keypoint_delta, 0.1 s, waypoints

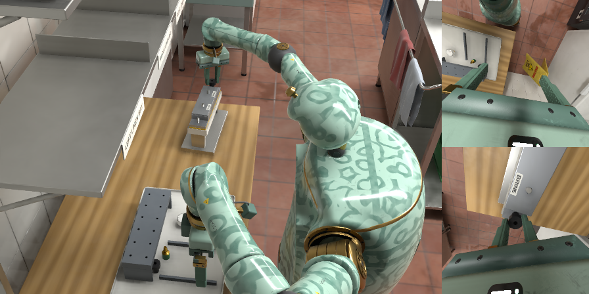R -16 1057 1577, -1 100 1, -93 -1 -36, 27. L -19 869 646, 0 100 0, -11 0 -99, 110. Base. Camera 1221, 1 66 75, 100 -2 0

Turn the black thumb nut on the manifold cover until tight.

R501500501493500479509500519 L500500499500501502501500502 B500500500
